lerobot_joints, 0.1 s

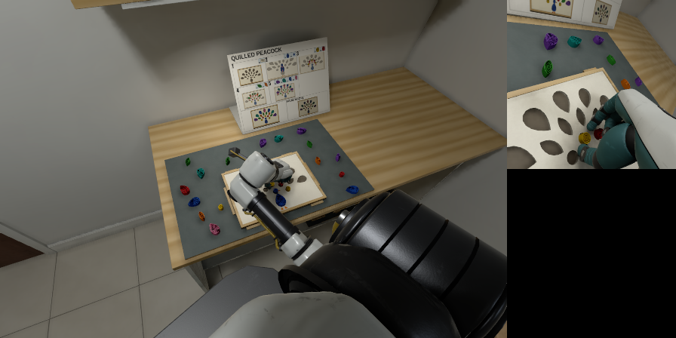R joints -4 13 105 -24 -93 78, 349 -396 35, 0 0 -100, 19 -98 0, 11, tips 15 28 124, 15 65 125, 6 44 69, -10 41 61, -21 40 55. Torso joints 386. Base. Head -40 52. Camera 55 -52 700, 45 -40 -80, -65 -76 1
{"j1.pos": -4.2, "j2.pos": 12.9, "j3.pos": 104.9, "j4.pos": -23.8, "j5.pos": -93.3, "j6.pos": 78.4, "grip.pos": 12, "thumb_x.pos": 15.3, "thumb_y.pos": 28.3, "thumb_z.pos": 124.3, "index_x.pos": 15.2, "index_y.pos": 65.5, "index_z.pos": 125.4, "middle_x.pos": 6.3, "middle_y.pos": 43.8, "middle_z.pos": 68.7, "ring_x.pos": -10.2, "ring_y.pos": 40.9, "ring_z.pos": 60.6, "little_x.pos": -21.3, "little_y.pos": 40.1, "little_z.pos": 55.2, "t1.pos": 385.9, "forward.pos": 0.0, "left.pos": 0.0, "turn_left.pos": 0.0, "pan.pos": -40.4, "tilt.pos": 52.1}

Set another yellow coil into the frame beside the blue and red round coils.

{"j1.pos": -3.8, "j2.pos": 14.1, "j3.pos": 107.4, "j4.pos": -22.8, "j5.pos": -96.5, "j6.pos": 78.3, "grip.pos": 12, "thumb_x.pos": 15.2, "thumb_y.pos": 28.6, "thumb_z.pos": 124.5, "index_x.pos": 14.9, "index_y.pos": 66.6, "index_z.pos": 125.4, "middle_x.pos": 6.1, "middle_y.pos": 43.7, "middle_z.pos": 69.1, "ring_x.pos": -10.2, "ring_y.pos": 40.9, "ring_z.pos": 61.7, "little_x.pos": -21.3, "little_y.pos": 40.1, "little_z.pos": 56.2, "t1.pos": 385.9, "forward.pos": 0.0, "left.pos": 0.0, "turn_left.pos": 0.0, "pan.pos": -40.4, "tilt.pos": 52.1}
